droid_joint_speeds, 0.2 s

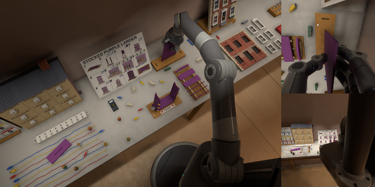R joints 57 64 22 51 -40 72 -34, 588 -563 165, 12 -6 -99, 89 -44 13, 0, tips 0 -12 175, 30 8 178, 0 8 177, -30 8 178. Torso joints 842. Base. Camera 325 228 1300, 21 -33 -92, -84 -54 0

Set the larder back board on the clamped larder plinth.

[0.00, 0.01, 0.00, -0.02, 0.00, 0.01, -0.01, 1.00, 0.000, 0.000, 0.000, 0.000, 0.000, 0.000, 0.000, 0.000, 0.000, 0.000, 0.000, 0.000, 0.000, 0.000, 0.000, 0.00]
